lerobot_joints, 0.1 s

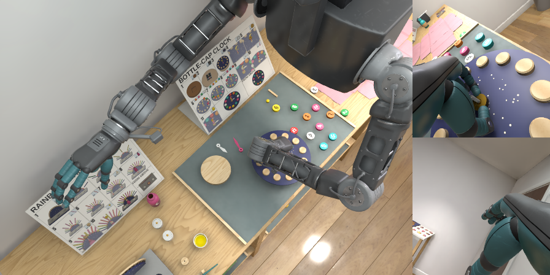R joints 57 12 -30 92 5 -57 32, 747 -83 649, 72 16 -67, 67 6 74, 96, tips 15 -12 123, 21 106 124, 4 106 125, -13 107 122. L joints 34 23 -96 94 69 -84 -114, 165 60 41, 1 0 -100, 99 -16 0, 10, tips 19 -29 107, 18 -64 108, 6 -45 62, -10 -44 55. Torso joints 561. Base. Camera 677 313 1439, -24 -34 -91, -71 70 -8
{"right_j1.pos": 56.5, "right_j2.pos": 12.4, "right_j3.pos": -30.0, "right_j4.pos": 91.6, "right_j5.pos": 4.8, "right_j6.pos": -56.6, "right_j7.pos": 32.2, "right_grip.pos": 100, "right_thumb_x.pos": 15.0, "right_thumb_y.pos": -12.1, "right_thumb_z.pos": 123.0, "right_index_x.pos": 21.1, "right_index_y.pos": 105.7, "right_index_z.pos": 124.2, "right_middle_x.pos": 4.0, "right_middle_y.pos": 106.4, "right_middle_z.pos": 125.3, "right_ring_x.pos": -12.5, "right_ring_y.pos": 106.7, "right_ring_z.pos": 121.6, "left_j1.pos": 34.1, "left_j2.pos": 23.2, "left_j3.pos": -95.6, "left_j4.pos": 93.7, "left_j5.pos": 69.3, "left_j6.pos": -83.6, "left_j7.pos": -113.7, "left_grip.pos": 11, "left_thumb_x.pos": 19.1, "left_thumb_y.pos": -28.8, "left_thumb_z.pos": 106.8, "left_index_x.pos": 17.5, "left_index_y.pos": -63.5, "left_index_z.pos": 108.2, "left_middle_x.pos": 6.4, "left_middle_y.pos": -45.0, "left_middle_z.pos": 62.3, "left_ring_x.pos": -9.9, "left_ring_y.pos": -43.7, "left_ring_z.pos": 55.4, "t1.pos": 561.4, "forward.pos": 0.0, "left.pos": 0.0, "turn_left.pos": 0.0}

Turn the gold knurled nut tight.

{"right_j1.pos": 56.6, "right_j2.pos": 12.4, "right_j3.pos": -30.0, "right_j4.pos": 91.7, "right_j5.pos": 4.9, "right_j6.pos": -56.7, "right_j7.pos": 32.1, "right_grip.pos": 100, "right_thumb_x.pos": 14.9, "right_thumb_y.pos": -12.0, "right_thumb_z.pos": 123.1, "right_index_x.pos": 21.1, "right_index_y.pos": 105.6, "right_index_z.pos": 124.3, "right_middle_x.pos": 3.9, "right_middle_y.pos": 106.3, "right_middle_z.pos": 125.3, "right_ring_x.pos": -12.6, "right_ring_y.pos": 106.7, "right_ring_z.pos": 121.6, "left_j1.pos": 39.3, "left_j2.pos": 15.6, "left_j3.pos": -104.8, "left_j4.pos": 91.7, "left_j5.pos": 66.4, "left_j6.pos": -91.8, "left_j7.pos": -127.2, "left_grip.pos": 0, "left_thumb_x.pos": 18.4, "left_thumb_y.pos": -42.4, "left_thumb_z.pos": 100.9, "left_index_x.pos": 20.7, "left_index_y.pos": -50.0, "left_index_z.pos": 101.4, "left_middle_x.pos": 6.4, "left_middle_y.pos": -45.0, "left_middle_z.pos": 62.2, "left_ring_x.pos": -9.9, "left_ring_y.pos": -43.7, "left_ring_z.pos": 55.4, "t1.pos": 560.2, "forward.pos": 0.0, "left.pos": 0.0, "turn_left.pos": 0.0}
